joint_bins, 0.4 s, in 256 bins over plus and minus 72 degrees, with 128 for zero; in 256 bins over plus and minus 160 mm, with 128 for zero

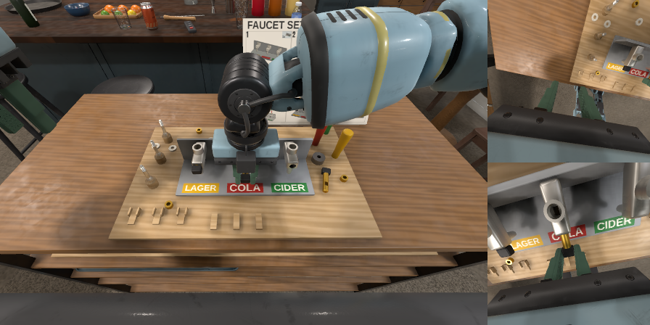R joints 135 13 -106 104 -74 75 -94, 424 -4 89, 0 0 -100, 0 -100 0, 21. L joints 152 63 -99 113 -65 104 -127, 408 316 253, 0 0 -100, 0 -100 0, 40. Torso joints 416. Base. Head 0 51. Camera 185 0 437, 63 0 -78, 0 -100 0

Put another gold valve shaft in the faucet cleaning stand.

127 128 128 124 128 129 125 0 128 128 128 128 128 128 128 93 128 128 128 128 128 128
